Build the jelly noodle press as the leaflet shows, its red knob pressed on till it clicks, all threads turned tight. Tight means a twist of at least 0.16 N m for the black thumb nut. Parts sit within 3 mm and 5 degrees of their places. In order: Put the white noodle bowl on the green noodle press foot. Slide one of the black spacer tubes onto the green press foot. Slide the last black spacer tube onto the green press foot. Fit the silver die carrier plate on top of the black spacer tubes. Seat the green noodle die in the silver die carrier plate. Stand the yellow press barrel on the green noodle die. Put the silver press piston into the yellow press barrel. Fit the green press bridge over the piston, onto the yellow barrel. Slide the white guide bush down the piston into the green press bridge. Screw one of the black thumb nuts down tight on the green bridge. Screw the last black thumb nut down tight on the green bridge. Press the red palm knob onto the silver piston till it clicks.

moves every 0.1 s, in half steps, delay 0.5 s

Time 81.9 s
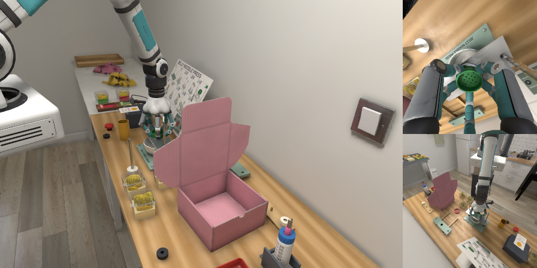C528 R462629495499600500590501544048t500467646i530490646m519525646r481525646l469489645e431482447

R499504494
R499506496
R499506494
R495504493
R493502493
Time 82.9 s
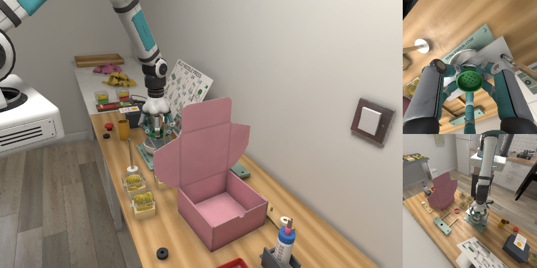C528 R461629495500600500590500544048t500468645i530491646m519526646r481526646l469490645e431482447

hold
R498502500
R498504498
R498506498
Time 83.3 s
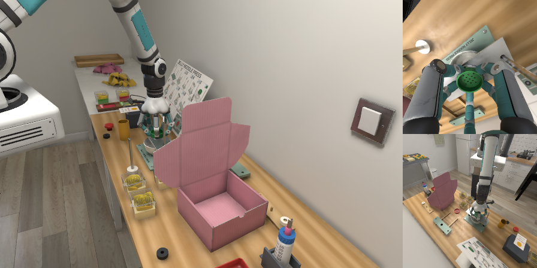C528 R461629495500600500590500544048t500468645i530491646m519526646r481526646l469490645e430482447

R500506498
R498502500t499510496i487503495m493488495l514503495
R498500502
hold
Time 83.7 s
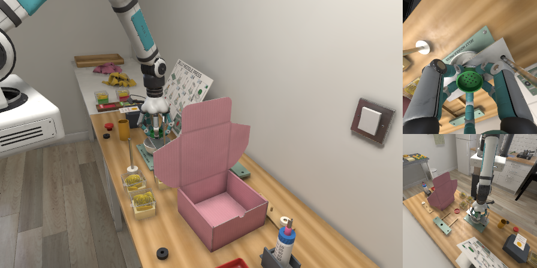C528 R460629495500600500590500544048t500468645i530491646m519526646r481526646l469490645e430482447

R500498502
R498498500
R498500498
R500502498
hold
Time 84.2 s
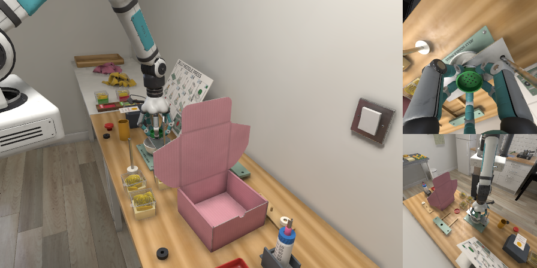C528 R460629496500600499590500544048t500468645i530490646m518526646r480526646l469490646e430482448

R500504498
hold
R500502502
R501500504
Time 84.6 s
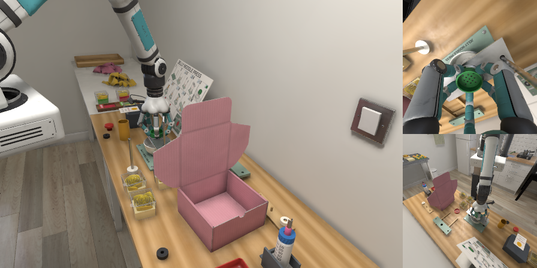C528 R461629496500600499590500544048t500468645i530490646m518525646r480526646l469490646e430482448

hold
R503498504
R502498502
R502500498
hold
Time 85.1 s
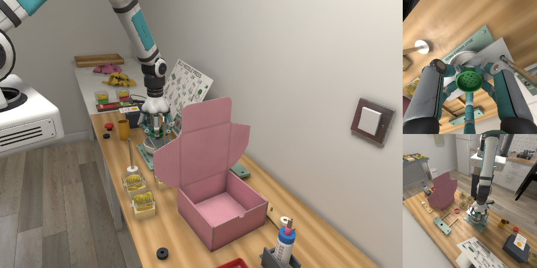C528 R461629496500600499590501544048t500468645i530490646m518525646r480526646l468490646e430482448

R500502498
R500504498
R500504500
R502502502
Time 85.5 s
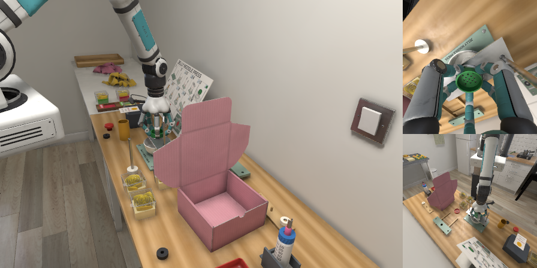C528 R461629496500600499590501544048t500467645i530490646m518525646r480526646l468490646e431483448

R504500501
hold
R500502500
Rt499511496m493491496
R500504498
hold
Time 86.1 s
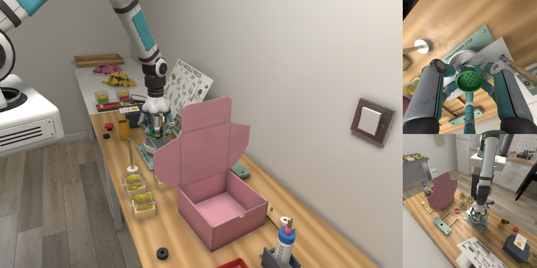C528 R461629496500600499590501544048t500467645i530490646m518525646r480525646l469490646e431483448

hold
R502500500
R504500499
R506500499
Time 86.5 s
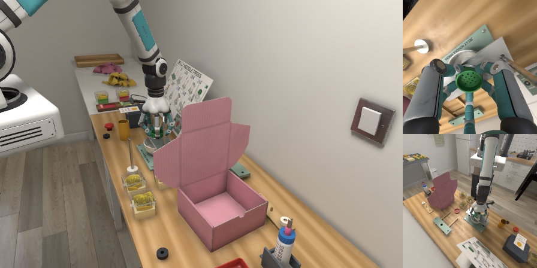C528 R461629496500600499590501544048t500467645i530489646m519525646r480525646l469490646e431483448

R506498497
R504496499
R502498500t499511496i487505495l516504494
R500500500
R500502498t499511496l515504495
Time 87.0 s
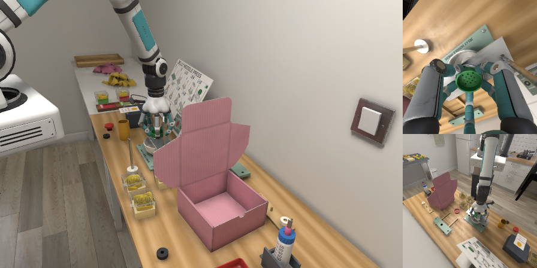C528 R461629496500600499590501544048t500467646i530489646m519525646r481525646l469489646e431483448

R502504498
hold
R504504499
R505500495
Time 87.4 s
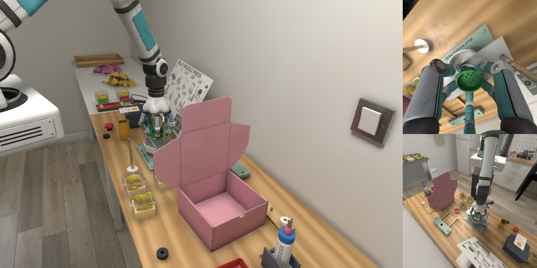C528 R461629496499600499590501544048t500467646i530489646m519525646r481525646l469489646e431483448

hold
R502502500
R500502500
R500504500
Rt499512496i486505494m493490495r506490496l514504495
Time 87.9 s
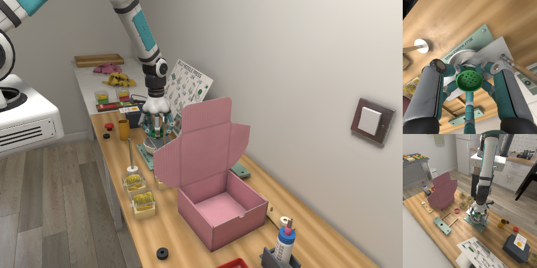C528 R461630496500600499590501544048t500467646i531489647m519525646r481525646l469489646e431483448

R500506498
R501504496
R503502493
R503500493
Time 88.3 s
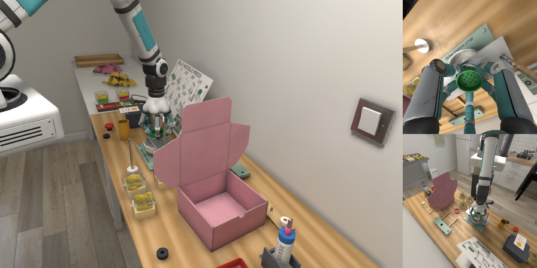C528 R462630496500600499590501544048t500467646i531489647m519525646r481525646l469489646e431483448

R501498494
R499498494
R499500494
R499502496
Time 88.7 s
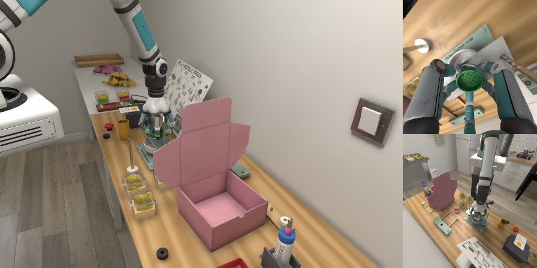C528 R462630496500600499590501544048t500467646i531489647m519525646r481525646l469489646e431483448

hold
R501504496
R499504496
R499502494
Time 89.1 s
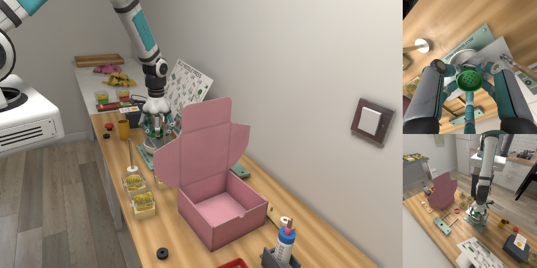C528 R462629496500600499590501544048t500467646i531490647m519525646r481525646l470490646e431482447

R497502492
R497502490t499511495i485505493r505490496
R495498493
hold
R499502494
R501504496
hold
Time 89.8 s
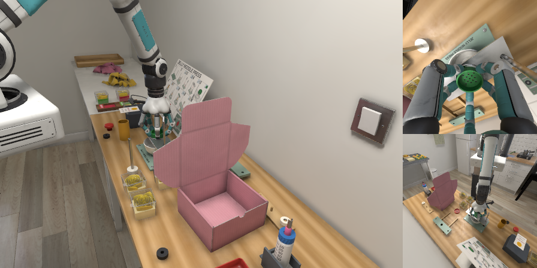C528 R461629495500600500590500544048t500467646i531490647m520525646r481526646l470490646e431482447

R501506496
R499506496
R497504496
R497502496
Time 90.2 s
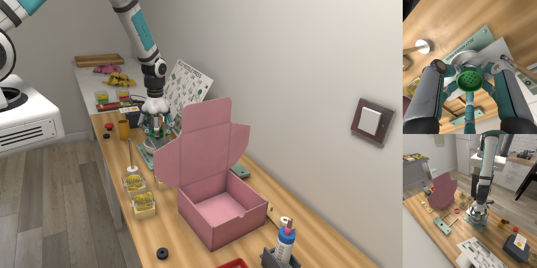C528 R461629495500600500590500544048t500468645i531491646m519526646r481526646l469490646e431482447

R497502496
R496500499
R496500501
Ri485503495m493488495
R498498498
hold
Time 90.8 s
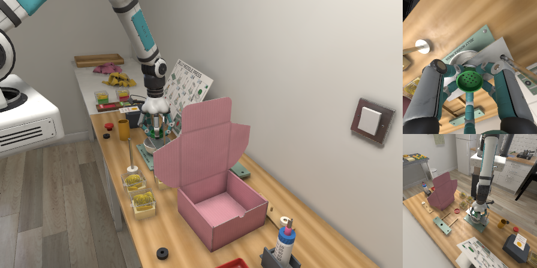C528 R461629495500600500590500544048t500468645i531491646m519526646r481526646l469490646e431482447

hold
hold
Rt500505498i493502497m496494498r503494498l507502498
Rt500499500i499500500m500499500r500499500l501500500
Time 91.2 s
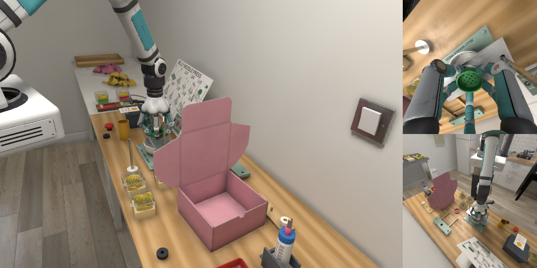C528 R461629496500600499590500544049t500468645i530491646m519526646r480526646l469490646e430482448

Ri501500500m500501500r500501500l499500500
Rm501501500r500501500
Rt500499500i501500500r500501500
Ri501499500m501501500r499501500l500499500
Rt500497500i503499500m502502500r498502500l498499500
Rt500498500i502499500r498502500
Rt500499500
Ri503499500m501501500r500501500l498499500
R500484498t500499501m501501500r500501500
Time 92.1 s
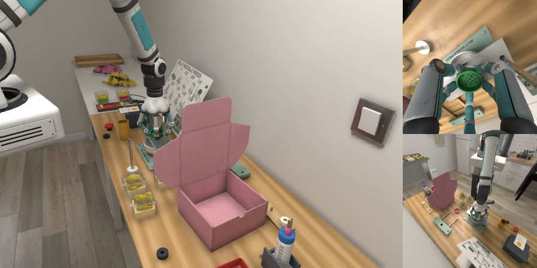C528 R460629496500600499590501544052t500466646i532490646m519528646r479528646l467490647e430482448

R499462496t500498501m501501500r500501500
R497434494m501501500r500501500
R493406493
R473400484
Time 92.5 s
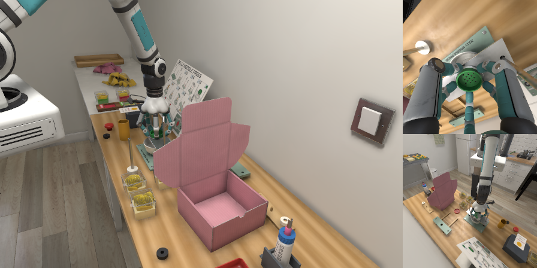C528 R460629496500600499590501544057t500464646i534489647m521529646r477529646l465489647e430482448

R449414471
R424448479
R408488509
R408516546
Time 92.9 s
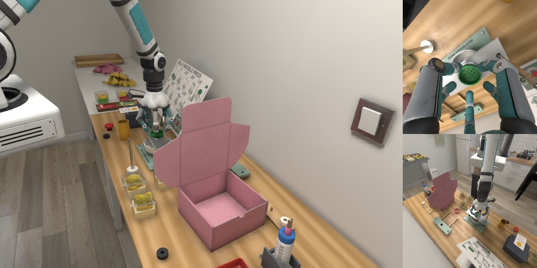C528 R460622496500600500590500544059t500462647i536489647m522530646r477530646l464489647e428477444

R420526574
R430524589
R437524594502502502500
R441528592
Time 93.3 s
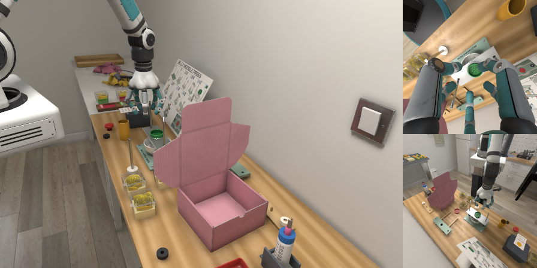C528 R450605492500600500590500544060t500462647i536489647m522531646r478531646l464488647e418464434

R446534587
R458540569
R476544540
R490534516
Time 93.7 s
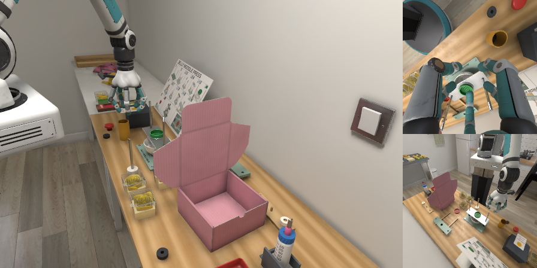C528 R432609507500600499590500544060t500462647i536489647m522531646r478531646l464488647e411469444

R498514502
hold
hold
hold
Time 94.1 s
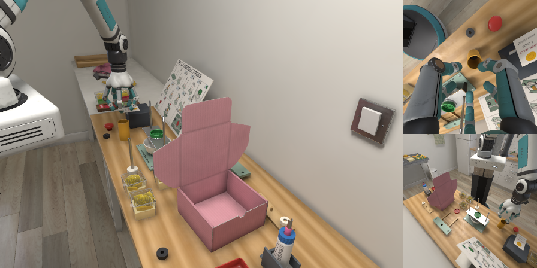C528 R421617526500600499590501543060t500462647i536489647m522531646r478531646l464488647e407481456

hold
R502520498
R502544498500500498500
R502558498
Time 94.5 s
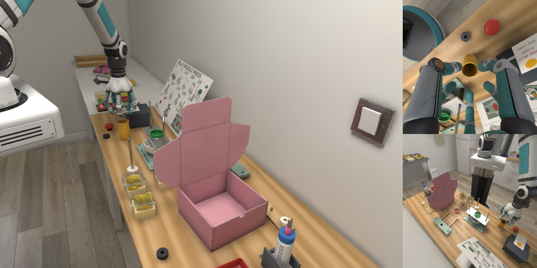C528 R419622528499600500590500543060t500462647i536489647m522531646r478531646l464488647e406485459

R502556498
R499544496
R500528498
R500512498
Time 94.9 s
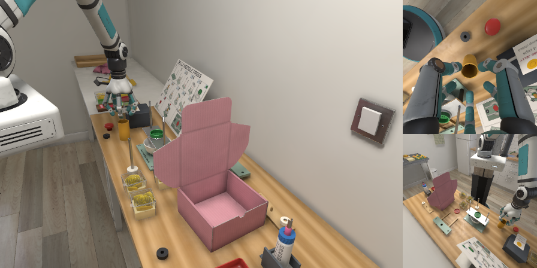C528 R420625528500600500590500543060t500462647i536489647m522531646r478531646l464488647e406486460

hold
hold
Rt500502500i498500500m499499500r501499500l502500500
Rt500505500i495501500m497496500r503496500l505501500
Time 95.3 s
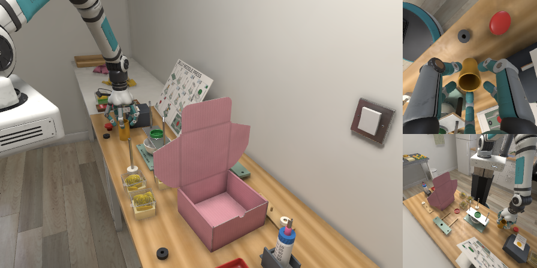C528 R420636528500600500590500543060t500462647i536489647m522531646r478531646l464488647e407494464

Rt500509500i492502500m495493500r505493500l508502500
Rt500505500i495501500m497496500r503496500l505502500
Rt500505500i495502500m497496500r503496500l505502500
Rt500501500i499501500m499499500r501499500l502501500
Rt500505498i494502498m496495498r504495498l506502498
Rt500508496i489504495m493490495r507490495l511504495
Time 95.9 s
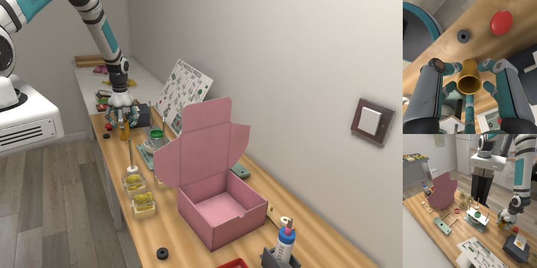C528 R420637528500600500590500543055t500465647i534489647m521529646r479529646l466489647e407495465

R499494496t500511495i485505493m491487493r509487493l515505493
R501474494
R504450487i487504494l513504494
R513430462
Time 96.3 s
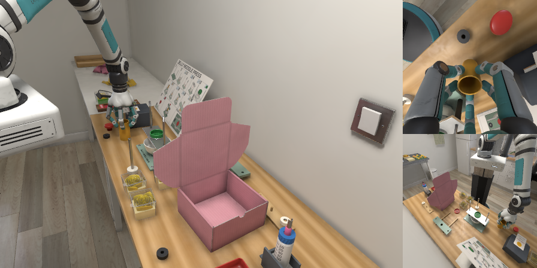C528 R420637528500600500590500543045t500470647i529491647m518525647r482525647l471491647e407495465

R522422430
R533428408
R540438401
R555442409
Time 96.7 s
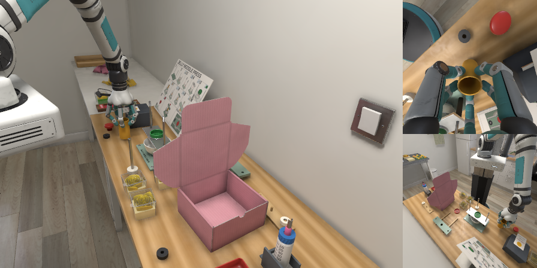C528 R420634528500600500590500543041t500472646i527491646m517523646r483523646l473491646e407494464

R569440421498498500500
R587440443
R600444463
R606452478
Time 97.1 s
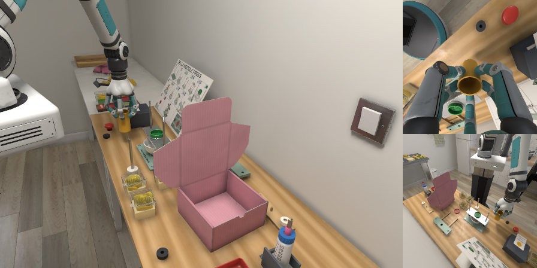C528 R425619512500600500590500543041t500472646i527491646m517523646r483523646l473491646e409478453

R603464487
R576492493
R544518494
R518518495
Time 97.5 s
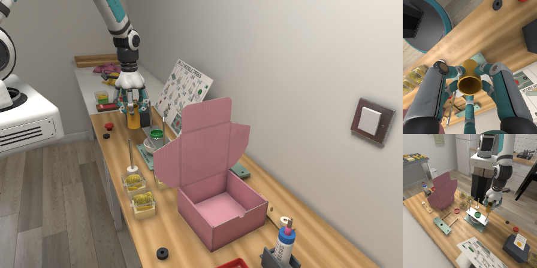C528 R441606498500600500590500544041t500472646i527491646m517523646r483523646l473491646e414466439

hold
hold
hold
R498518498m491489494r509489494
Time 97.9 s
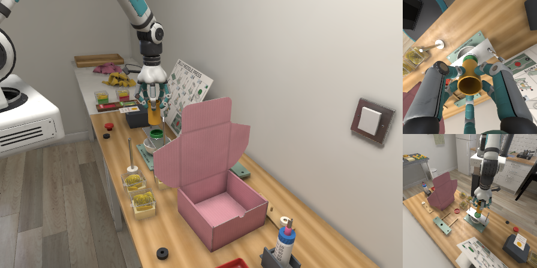C528 R460602495499600500590501544041t500472646i527491646m517523646r483523646l473491646e422465435

R494534501
R496538499
R498532498502500498500
R499524496
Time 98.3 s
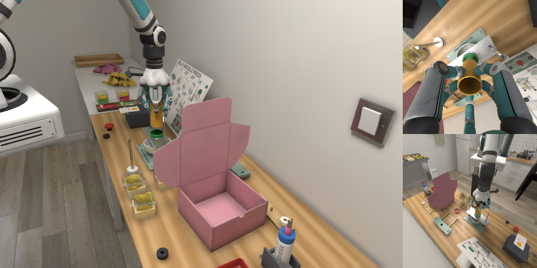C528 R461604495500600499590500544041t500472646i527491646m517523646r483523646l473491646e423467436

R499518496
R501516496
R501514496
hold
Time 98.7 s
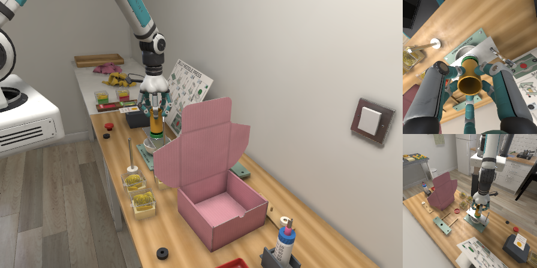C528 R461610496500600499590500544041t500472646i527491646m517523646r483523646l473491646e425470439

R501502496
hold
hold
R500498498
